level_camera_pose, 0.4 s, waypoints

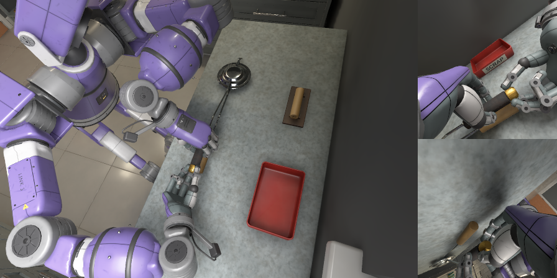R -134 569 195, 33 0 94, -70 67 25, 17, tips 15 28 125, 24 60 126, 6 60 126, -10 40 66. L -113 562 247, 0 100 0, -94 0 33, 18, tips 15 -29 124, 21 -62 125, 4 -62 125, -13 -63 121. Base. Camera 633, -14 89 44, 99 16 0
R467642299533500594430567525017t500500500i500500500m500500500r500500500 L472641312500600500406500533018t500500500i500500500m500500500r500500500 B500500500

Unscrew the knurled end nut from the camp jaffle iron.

R466642299533500594506600498001t501518495i499493497m500489496r500500495 L472641312500600500406500533004t501487497i500506498m500505498r500502499
